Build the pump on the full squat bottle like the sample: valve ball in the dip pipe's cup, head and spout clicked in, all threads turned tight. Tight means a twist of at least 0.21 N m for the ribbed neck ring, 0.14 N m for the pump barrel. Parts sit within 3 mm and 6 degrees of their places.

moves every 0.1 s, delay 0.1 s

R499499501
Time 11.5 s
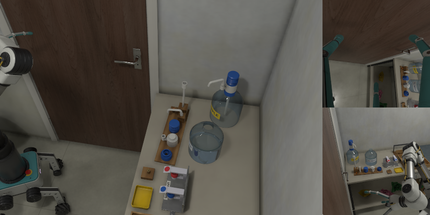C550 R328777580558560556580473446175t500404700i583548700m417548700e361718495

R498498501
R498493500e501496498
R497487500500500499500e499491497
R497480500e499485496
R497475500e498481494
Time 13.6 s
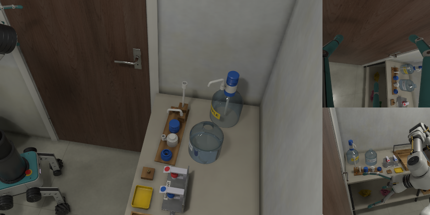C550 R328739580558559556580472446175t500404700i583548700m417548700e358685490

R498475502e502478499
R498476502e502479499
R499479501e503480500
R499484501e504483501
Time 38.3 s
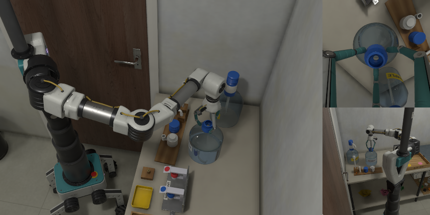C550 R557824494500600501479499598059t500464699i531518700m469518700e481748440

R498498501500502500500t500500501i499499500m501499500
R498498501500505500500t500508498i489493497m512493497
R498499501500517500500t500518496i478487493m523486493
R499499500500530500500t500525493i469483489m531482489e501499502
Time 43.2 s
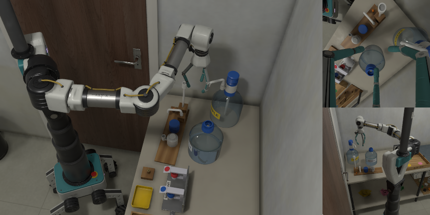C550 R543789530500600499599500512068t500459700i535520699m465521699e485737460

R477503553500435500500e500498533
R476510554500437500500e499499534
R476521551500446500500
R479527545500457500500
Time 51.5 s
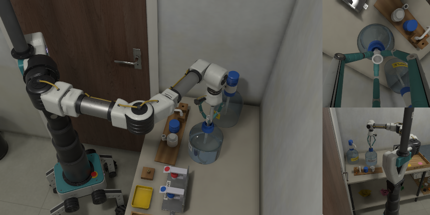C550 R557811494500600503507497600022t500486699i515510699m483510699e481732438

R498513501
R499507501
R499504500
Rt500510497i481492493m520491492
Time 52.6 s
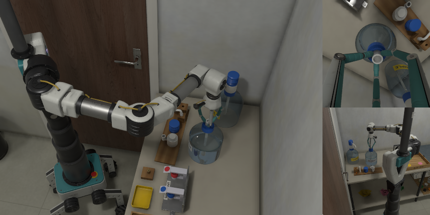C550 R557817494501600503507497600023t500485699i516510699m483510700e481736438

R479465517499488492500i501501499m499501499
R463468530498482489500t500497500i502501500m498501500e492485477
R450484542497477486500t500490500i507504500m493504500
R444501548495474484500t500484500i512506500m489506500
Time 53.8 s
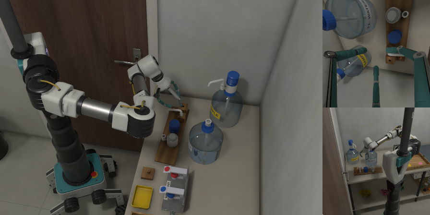C550 R520821528545590500441529575056t500466699i530518699m470517700e482740441

R459550546481474481500
R463553545480476482500
R469557544480478483500
R477559542480480484500
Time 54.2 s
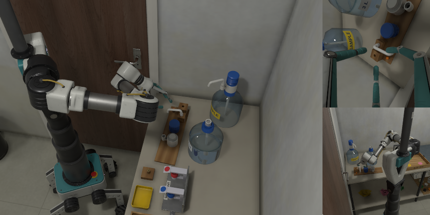C550 R505840546565576500431560540056t500466699i530518699m470517700e484752466

R489557537482483486500e478548555
R501553529484486488500e474554533
R511543518488489491500e476550513
R516532509491492493500e482538502
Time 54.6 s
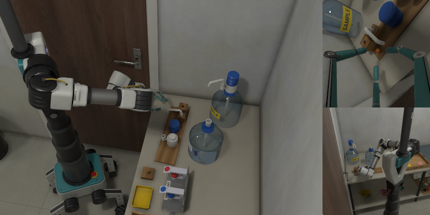C550 R501859559578563499437577511056t500466699i530518699m470517700e477768488

R513517503495495495500e490521498
Re495510498
R501501501
hold
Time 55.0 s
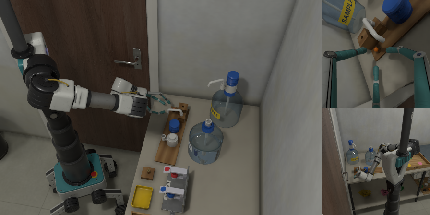C550 R506867562582557500443582500056t500466699i530518699m470517700e472778488

hold
hold
hold
hold
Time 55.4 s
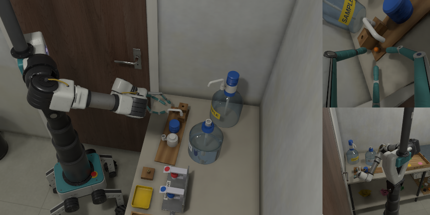C550 R506867562582557500443582500056t500466699i530518699m470517700e472778488

R499499500
hold
hold
hold
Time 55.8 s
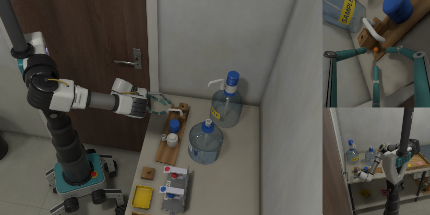C550 R506867562582557500443582500056t500466699i530518699m470517700e472778488

hold
hold
hold
hold
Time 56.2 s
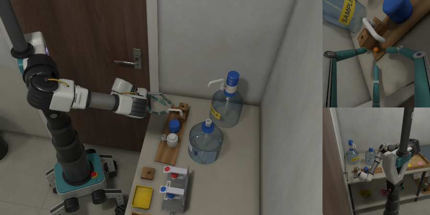C550 R506867562582557500443582500056t500466699i530518699m470517700e472778488

hold
R505502500t500504500i497498500m504498500e498506495
R511506500t500505500i496497500m505498500e496512491
R516510499m505498500e496512491
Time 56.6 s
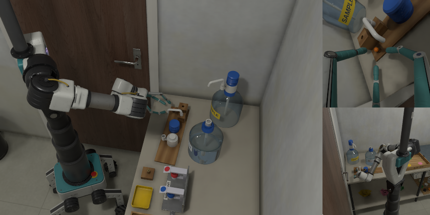C550 R507868562582557500443582500052t500468699i529517699m472516700e472779488

R518511500500500500500t500505500i496497500m505498500
R517511500t500505500i496498500m504497500
R517511500t500505500i496498500m504497500
R515510500t500505500i496498500m504497500
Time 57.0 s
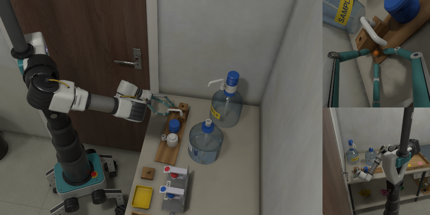C550 R513872561582558500442582500039t500475699i524513699m478513700e470782486

R512508500t500505500i496498500m504498500
R507505501t500505500i496498500m504498500
Rt500505500i496498500m504498500
R501500500t500504500i496498500m504498500
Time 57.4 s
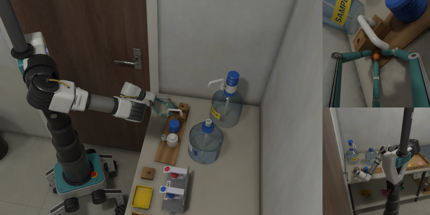C550 R518875561582558500442582500028t500481699i519511699m482510700e470783486

Rt500505500i496498500m504498500
R500499500499499500500t500504500i496498500m504497500
Rt500504500i496498500m504497500
Rt500505500i496498500m501500500
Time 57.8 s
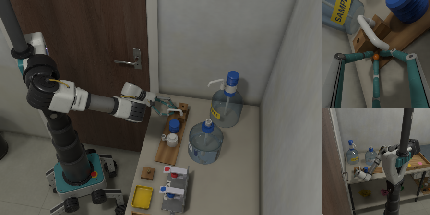C550 R518875561582558500442582499018t500486699i514509699m486508700e470783486

R499499501499499500500t500501500i498499500m503499499
Rt500505498i493496497m508496497
Rt500506497i492495496m511494496
Rt500508497i491495496
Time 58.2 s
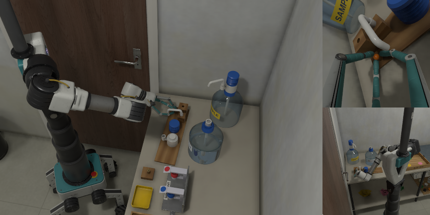C550 R518875561582558500442582498016t500487700i514508700m487507700e470783486

Rt500507498i491496497
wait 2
R487488501
R474476503
R457462506
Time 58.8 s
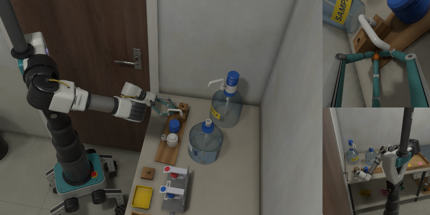C550 R518875561582558500442582498014t500488699i513507699m488507699e470782486

R449453507
R448445502e507487500
R457440492e511482493
R480438475e517474476
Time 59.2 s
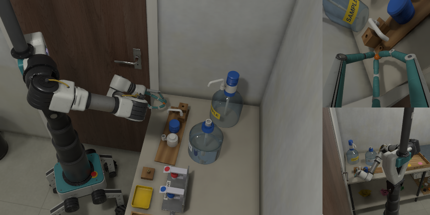C550 R502860563581558501442581497012t500489699i512507699m489506699e472779486

R502440461e521468458
R522444450e521462444
R532449447e518459437
R539453447501500500500e512458432
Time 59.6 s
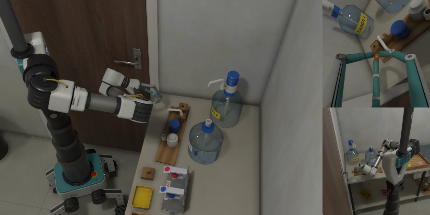C550 R499840552581558501442581497012t500489699i512507699m489506699e479769474

R542457447e506458430
R545460447e499460429
R548463447e493461430
R550466447500500499500e487464432
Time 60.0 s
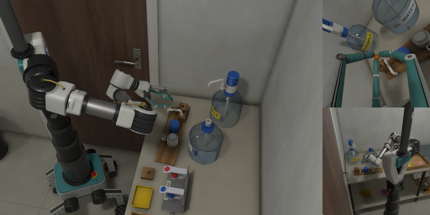C550 R514825533581558502442581498012t500489699i512507699m489506699e482755450

R551468447e482466434
R552469447e478470439
R552470448e476473445
R550473451
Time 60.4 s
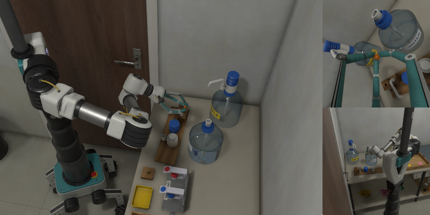C550 R532814515582558502442582498012t500489699i512507699m489506699e477743428

R546477455
R538482463
R529488472
R517493484
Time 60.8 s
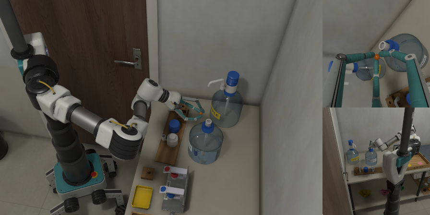C550 R549806498581558502442582498012t500489699i512507699m489506699e469736414

R508496493
hold
hold
hold
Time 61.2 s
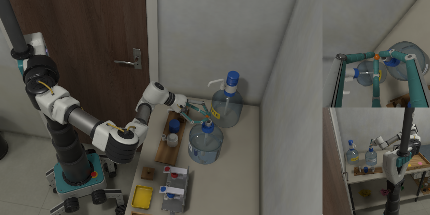C550 R554804494582558502442582498012t500489699i512507699m489506699e467736411

R503505501
R507510501501500500500
R507515501
R504515501
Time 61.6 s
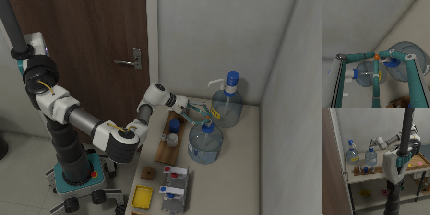C550 R555807494582558502442582499012t500489699i512507699m489506699e468736411

R500512501
R499507500
R499503501
hold
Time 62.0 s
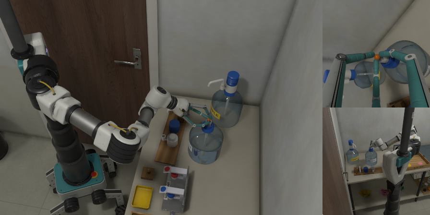C550 R556811494582558502442582499012t500489699i512507699m489506699e468738412

hold
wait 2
R498498500t500503499i496498499m504498499
R498497500t500499500i500500501m500500501
R499496500i501500500m499500500
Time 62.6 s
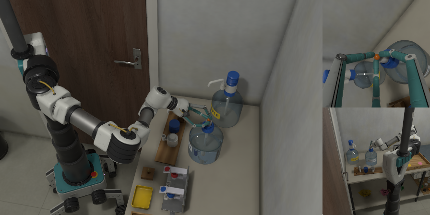C550 R556811494582558502442582499012t500489699i512507699m489506699e468739412

R499496501t500498500i501501500m499501500
R499496501t500498500i502501499m498501499
Rt500497500i502502500
Rt500491500i506504500m494504500
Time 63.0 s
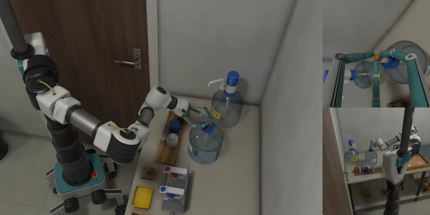C550 R556811494582558502442582499016t500487699i513508699m487507699e468738412

Ri505503500
Ri504502500
hold
Ri500500501
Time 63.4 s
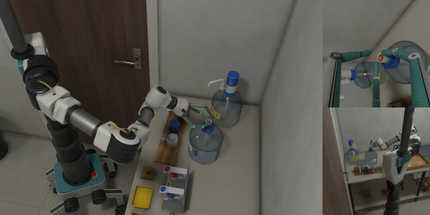C550 R556810494582558502442582499031t500478699i519511699m481511699e468738412

hold
hold
hold
R489486501505504501500t500494501i505503500m495503500e496494494
R479473501512509503500t500488501i510505500m490506500e493490490
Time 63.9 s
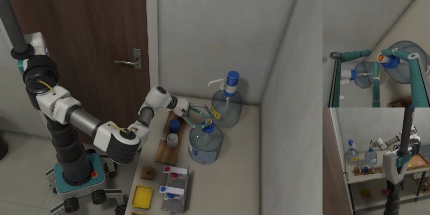C550 R556810494582558502442582499031t500478699i519511700m481511700e468738412

R467459502526520507500t500484500i514508500m486508500e489488485
R460454503538531512500t500483500i515509500m485509500e488488484
R456454505545540515500t500483500i516509500m484509500e490489487
R454459507547544516500t500487500e494490491
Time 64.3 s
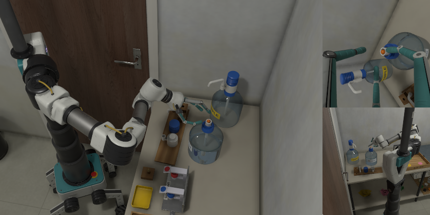C550 R547800494578563502440573531063t500461700i533519700m467519700e465735408

R452471511546547516500m493504500e498494497
R453484514544550516500e503496503
R458505516541552516500
R466521517539554516500
